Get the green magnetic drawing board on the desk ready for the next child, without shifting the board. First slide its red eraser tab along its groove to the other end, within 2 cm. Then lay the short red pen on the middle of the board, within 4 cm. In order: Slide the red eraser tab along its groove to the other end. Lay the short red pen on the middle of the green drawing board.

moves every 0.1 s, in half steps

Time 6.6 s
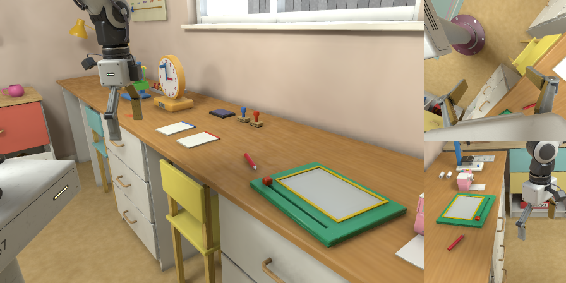C522 R440565442500600500512500599144

R500500500500500500460
R513502499500498500460
R532506495500494498460
R566512491500488498500
R598516484501482496500
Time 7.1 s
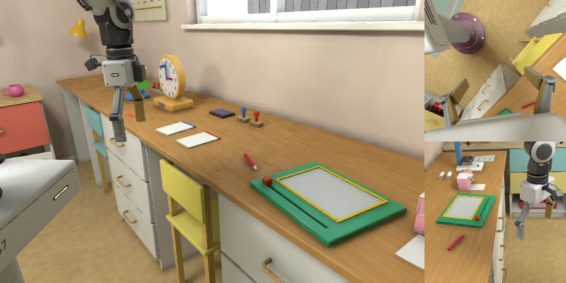C522 R443565441500600500510500600129

R623520481499478496460
R637522476499474494460
R643524476499472494460
R647524477499472494462
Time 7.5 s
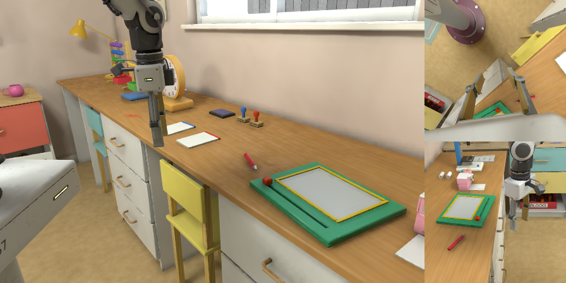C522 R463568438502600500497500600049

R649524477499472494500
R649524477499472494500
R649526475500472492500
R647526477500472492500
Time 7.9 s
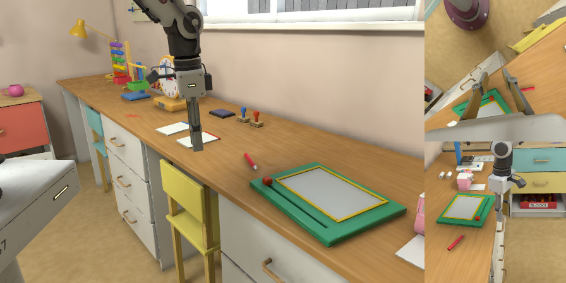C522 R483572435504600501484500599038

R647530477500472492500
R645536476500472492500
R641544477500472492500
R635550478499474494500
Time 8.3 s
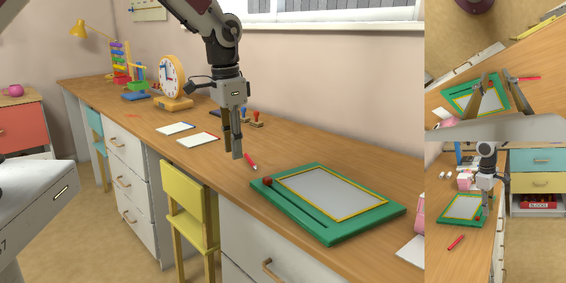C522 R509577431507600502467501594038

R615548484501478494500
R589540488501482494500
R558528491501488496500
R534518496
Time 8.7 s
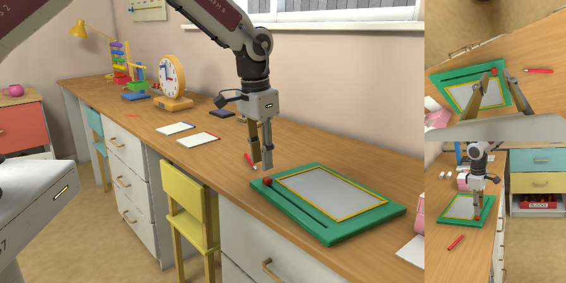C522 R524584429509600503457501590038

hold
R508504500500498498500
R504500501
R502500500
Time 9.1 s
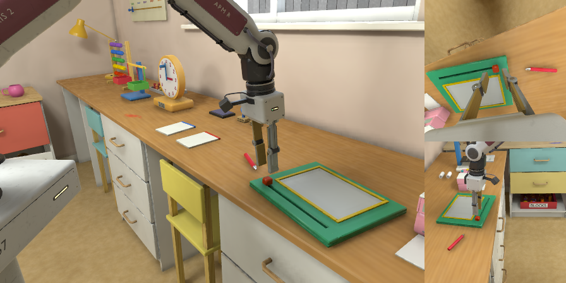C522 R527585429510599503456501590038

hold
hold
R500512502
R501524502
R501540502
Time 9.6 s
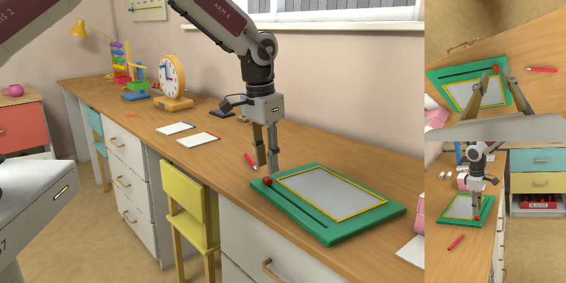C522 R527587429510599503456501590038

R503548503498500500500
R503546503
R503540503
R502526500
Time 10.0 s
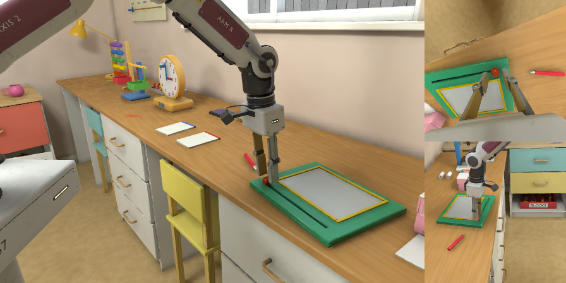C522 R527593429510599503456502590038

R500518500
hold
hold
hold
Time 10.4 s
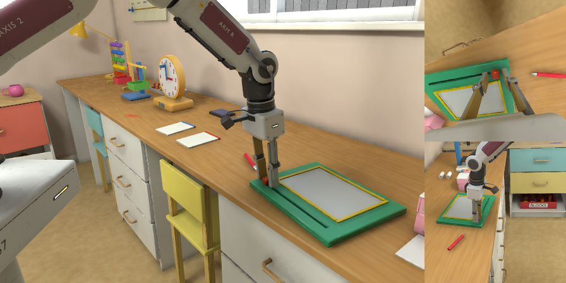C522 R527596429510599503456502590038

R500500500500500500462
hold
hold
hold
hold
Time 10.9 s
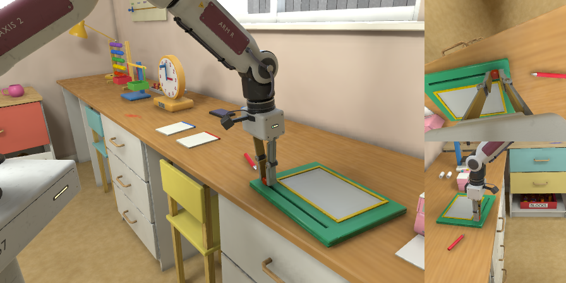C522 R527596429510599503456502590019

hold
hold
R500506500
R501512496
R508514485
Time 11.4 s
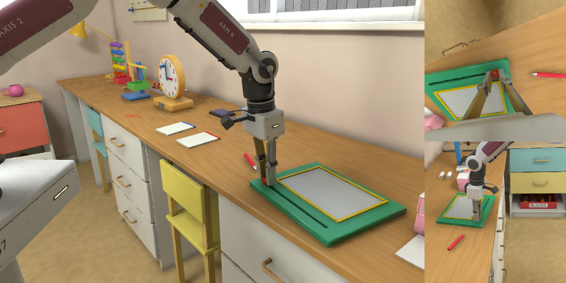C522 R527596429510599503456502590019

R515514469
R525514446
R535514430
R543514413
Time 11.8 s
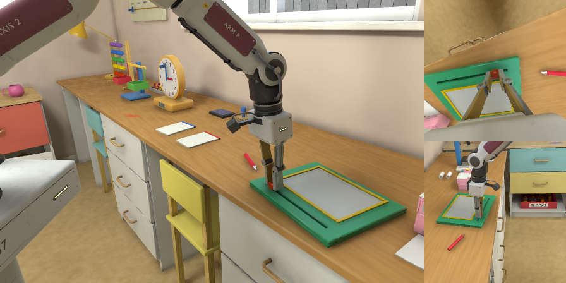C522 R531596422510599503456502590019

R547514404
R550512399500500498500
R551512397
R551512397
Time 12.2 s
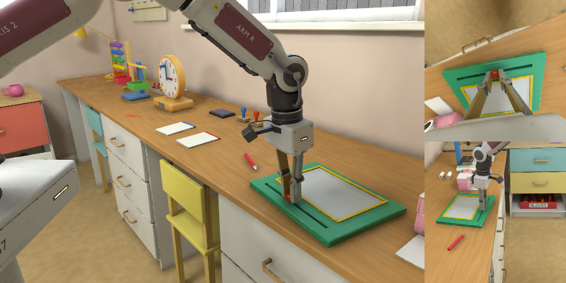C522 R537596409510599503455502590019

R550512399
R548512400
R546512408
R539512421
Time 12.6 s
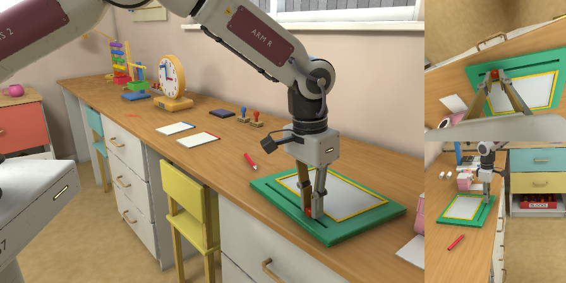C522 R546596392510599503455501589019

R531512439
R519512461
hold
hold
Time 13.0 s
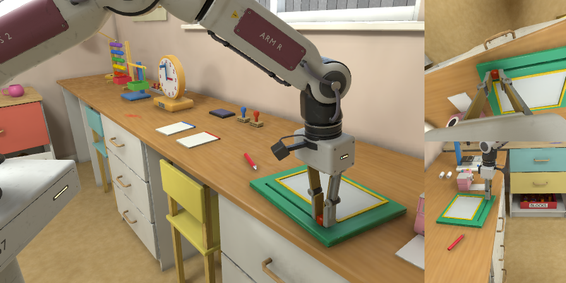C522 R549596386510599503455501590019

hold
hold
R500512498
hold
R500508500
R500502500500500498519
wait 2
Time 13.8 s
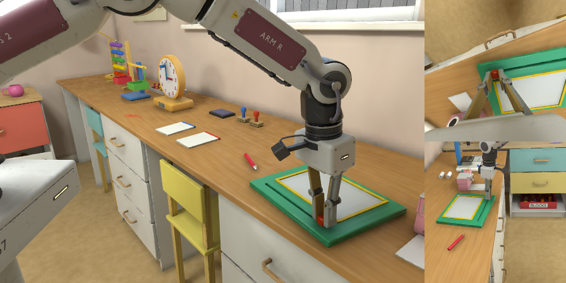C522 R549596386510599503455502590019

hold
hold
R500498500
R500496500
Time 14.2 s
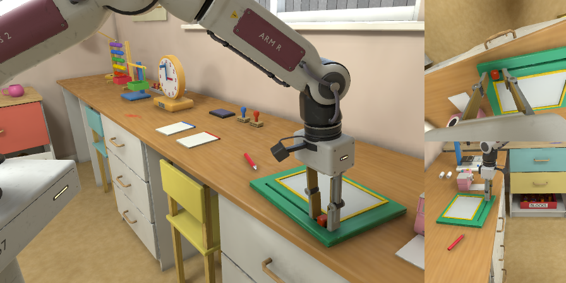C522 R549596386510599503455502590038

R498478500
R496456501500498500500
R490430506500488500500
R484416517502474499500
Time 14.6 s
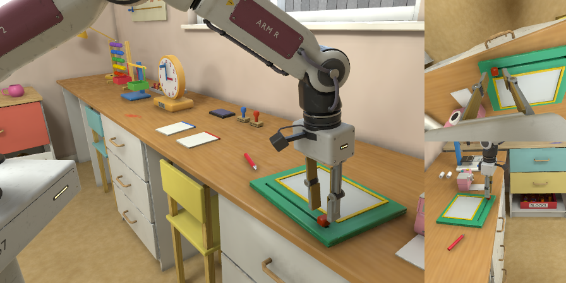C522 R548589386511599504453502588038

R478422542504462499500
R472440569504454499500
R465466597504450499500
R461484616505448497500
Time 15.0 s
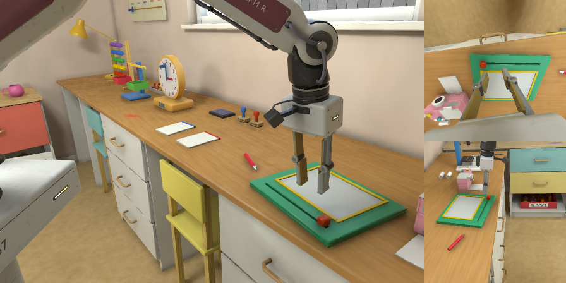C522 R544580397510599508433501575038

R459494624505448497500
R458498630507448497500
R459500630506448499500
R459500632507450497500
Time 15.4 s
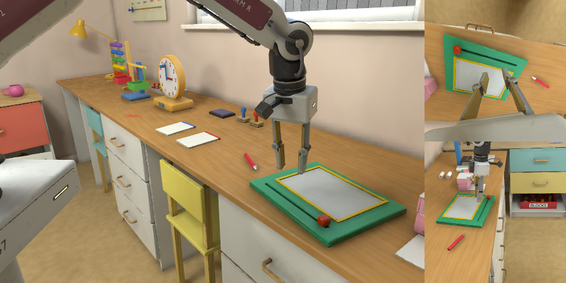C522 R537580416509599514415500553038

R459500632507450497500
R457502632507450497500
R458506630507448497500
R458512628505448497500
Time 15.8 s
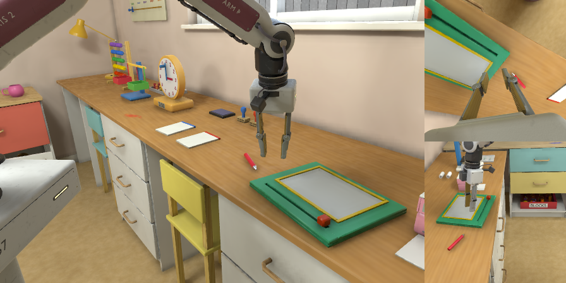C522 R531580437506598518404500528038

R458518626505448497500
R461526624505448497500
R462536620506450499500
R463542615506452499500
